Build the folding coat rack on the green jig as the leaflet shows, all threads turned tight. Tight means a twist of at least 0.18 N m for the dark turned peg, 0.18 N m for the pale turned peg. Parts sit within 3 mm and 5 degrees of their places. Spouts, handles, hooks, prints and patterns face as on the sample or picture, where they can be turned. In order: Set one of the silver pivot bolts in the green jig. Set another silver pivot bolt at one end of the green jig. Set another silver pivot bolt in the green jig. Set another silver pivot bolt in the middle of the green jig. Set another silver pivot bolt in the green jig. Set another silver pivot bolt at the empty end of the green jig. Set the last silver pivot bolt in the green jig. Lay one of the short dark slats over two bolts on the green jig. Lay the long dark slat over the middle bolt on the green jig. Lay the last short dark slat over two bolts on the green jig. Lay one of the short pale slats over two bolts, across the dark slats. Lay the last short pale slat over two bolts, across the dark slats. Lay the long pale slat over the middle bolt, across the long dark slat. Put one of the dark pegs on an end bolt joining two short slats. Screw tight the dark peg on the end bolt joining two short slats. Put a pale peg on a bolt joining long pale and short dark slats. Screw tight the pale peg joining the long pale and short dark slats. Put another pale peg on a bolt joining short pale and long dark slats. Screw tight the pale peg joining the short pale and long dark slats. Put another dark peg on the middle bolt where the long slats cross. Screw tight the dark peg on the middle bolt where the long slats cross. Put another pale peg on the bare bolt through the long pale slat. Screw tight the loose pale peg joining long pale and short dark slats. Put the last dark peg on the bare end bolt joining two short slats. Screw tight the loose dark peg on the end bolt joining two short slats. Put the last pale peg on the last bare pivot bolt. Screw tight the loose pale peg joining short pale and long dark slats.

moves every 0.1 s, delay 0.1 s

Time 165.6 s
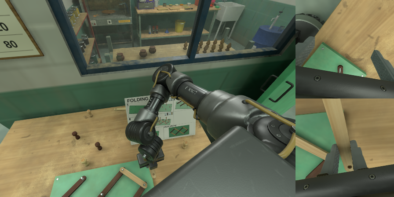C546 R502673301501600500595499532023e522583355 L369657233500600500437500578110e350558184

R446500493500494501500e463492484
R446499493500494500500
R446499493500495500500
R447500494500495501500
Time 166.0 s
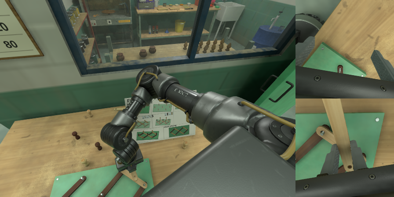C546 R480673298501600500592499540023e506580348 L369657233500600500437500578110e350558184

R447500494500495501500
R448500494500495501500
R452500494500495501500
R459500495500496501500
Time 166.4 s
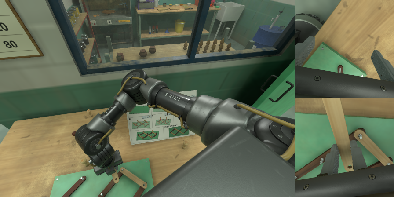C546 R458673296501600500589500546023e494579339 L369657233500600500437500578110e350558184

R470499497500497501500
R481499498500498500500
R491500499
hold
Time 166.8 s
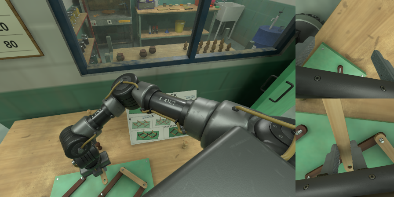C546 R447673294501600499587500550023e486578332 L369657233500600500437500578110e350558184

hold
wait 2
B500500501
B500500508
B500500521
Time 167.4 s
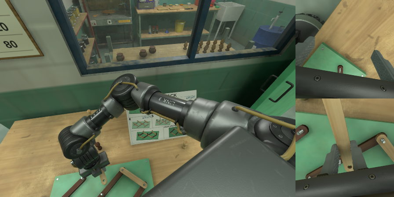C546 R446673294500600500587500550023e485578331 L369657233500600500437500578110e351558183

L500500499 B500500536
R499499498 B500500549
L499500497 B500500561
B500500568
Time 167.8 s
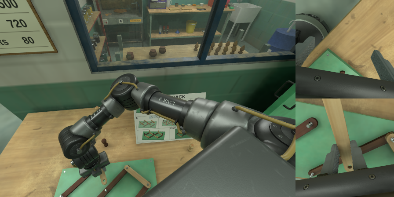C546 R446673294500600499587500550023e483578330 L369657233500600500437500578110e351558179

B500500572
R500500500 B500500574
B500500572
B500500566
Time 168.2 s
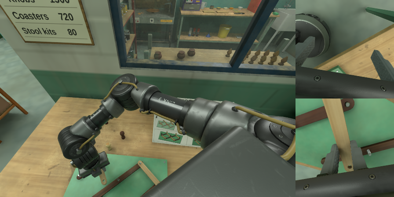C546 R446673294501600500587500550023e483578330 L369657233500600500437500578110e352558179

B500500558
B500500547
B500500534
R502500501 B500500519
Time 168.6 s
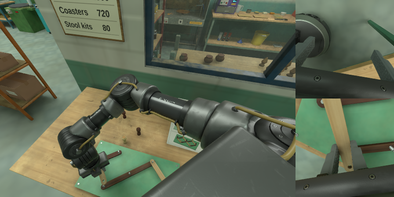C546 R446673294501600500587500550023e485578331 L369657233500600500437500578110e351558182

L501500502
R502500502 L501500503
hold
hold
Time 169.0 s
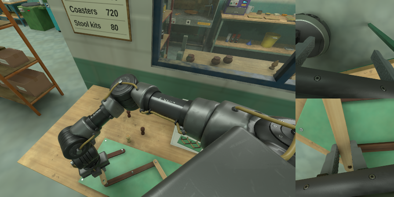C546 R446673294501600500587500550023e486578331 L369657233500600500438500578110e350558184

hold
hold
R499506500
R499512500
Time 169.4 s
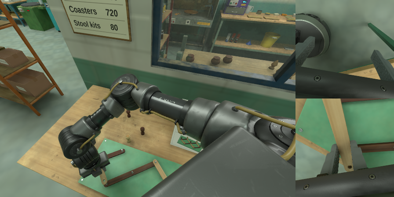C546 R446673294500600500587500550023e486578332 L369657233500600500437500578110e350558184

R499515499
R498512499
R499507499
hold
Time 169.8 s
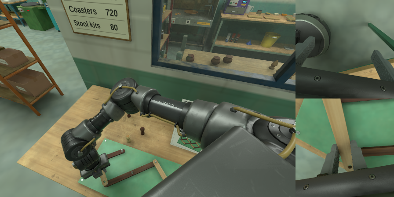C546 R445679294501600500587500550023e485582329 L369657233500600500437500578110e350558184

hold
hold
R501505501500499500500
R501509500
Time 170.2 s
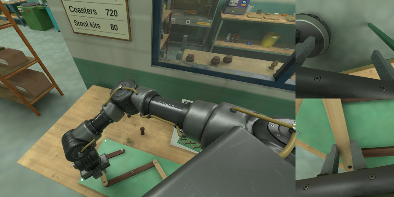C546 R445679294500600500587500550023e485582330 L369657233500600500437500578110e350558184

R500509500500499501500
R500507500
R500506500
R500505500
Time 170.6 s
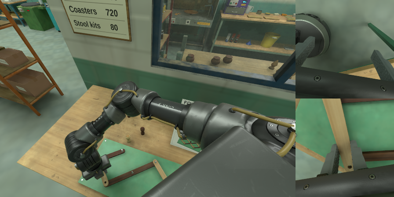C546 R446683294500600500586500551023e486585329 L369657233500600500437500578110e350558184

R500503500
hold
hold
hold
R501505500
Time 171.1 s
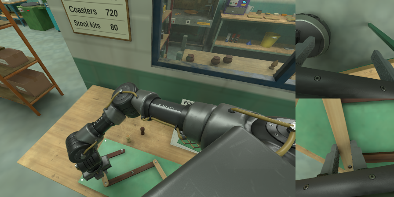C546 R446684294500600500586501551023e486585329 L369657233500600500437500578110e350558184

R501509500
R500510500
R500507500
R500504500
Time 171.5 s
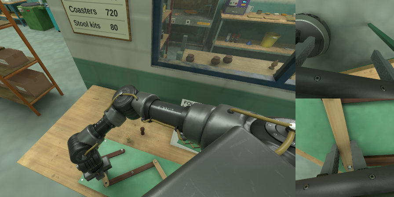C546 R446687294500600500586500551023e486587328 L369657233500600500437500578110e350558184

hold
hold
R500500500
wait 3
R500500500500500500513
hold
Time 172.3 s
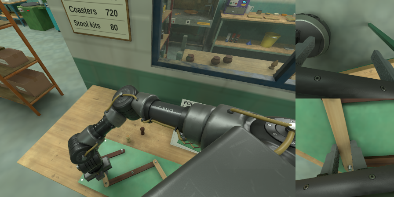C546 R446687294500600500586500551023e486588328 L369657233500600500437500578110e350558184

hold
hold
hold
hold
R501497500500500500508
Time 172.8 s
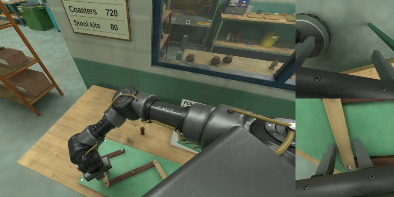C546 R446687294500600500586500551036e486588328 L369657233500600500437500578110e350558184

R501490501
R505483506
R515478515
R526478526
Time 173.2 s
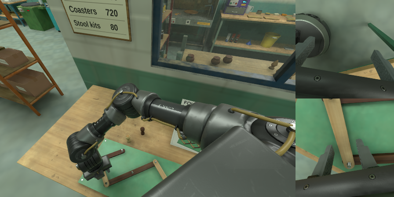C546 R446684295500600500586500551044e487585330 L369657233500600500437500578110e350558184

R535484535
R541491540
R543496542
R542498542
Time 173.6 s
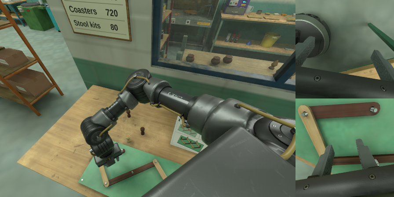C546 R461677310500600500586501551044e504579347 L369657233500600500437500578110e350558184

R542500541e545489528
R543501541e547489525
R542500542
R542500541
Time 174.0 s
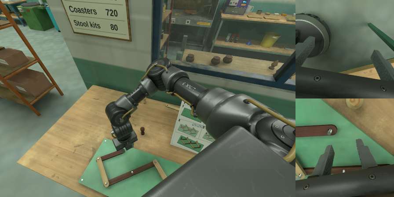C546 R477677325500600500586500551044e519576356 L369657233500600500437500578110e350558184

R543500542
R543500542
R542500541500499500500
R542500542
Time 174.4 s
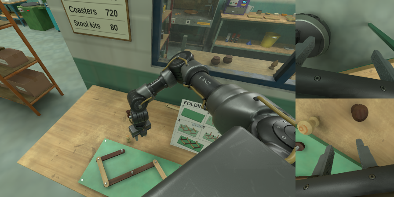C546 R494677342500600499586501551044e540573362 L369657233500600500437500578110e350558184

R542500541e543488504
R542500542
R542500542
R542500541501500499500
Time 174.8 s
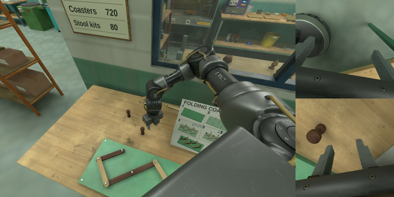C546 R514676361500600499586501552044e563567364 L369657233500600500438500578110e350557184

R542500541
R542500541e533499494
R543500540500500500500e531501493
R546500538500496500500
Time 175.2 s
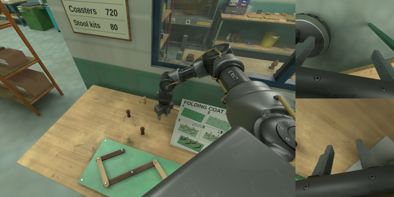C546 R529676376500600500585500552044e573567362 L369657233500600500437500578110e350558184

R548500535500487500500
R550500531500480500500
R551500528500475500500e521499493
R551501525501474500500e520501493
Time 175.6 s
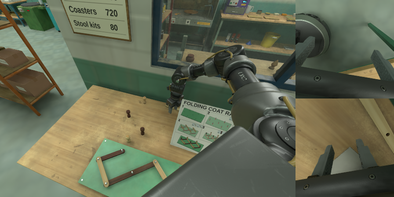C546 R551677391500600499574500568044e585566359 L369657233500600500437500578110e350558184

R547503520501476500500e518506493
R540506516500479500500e511509495
R527509511500485500500e503508498
R514509507500491500500
